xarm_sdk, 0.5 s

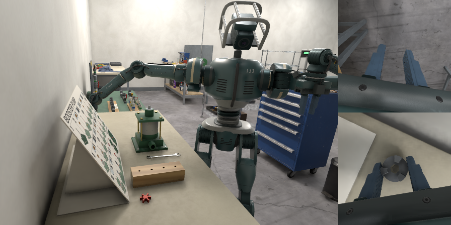R 252 -797 38, 47 -18 -87, -36 -93 0, 39. L 310 270 302, -1 0 -100, -29 96 0, 31. Base. Camera 1232 -86 523, -93 -21 -29, -23 97 4
right.set_servo_cartesian([251.6, -797.2, 38.0, 179.8, -30.1, -21.3])
right.set_gripper_position(300)
left.set_servo_cartesian([310.1, 270.3, 301.9, 180.0, -0.4, -163.4])
left.set_gripper_position(236)
base.move(0.0, 0.0, 0.0)

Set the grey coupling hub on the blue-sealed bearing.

right.set_servo_cartesian([249.4, -784.8, 153.9, 179.9, -29.9, -16.7])
right.set_gripper_position(0)
left.set_servo_cartesian([309.9, 270.6, 301.8, 180.0, -0.4, -163.4])
base.move(0.0, -0.1, 0.0)
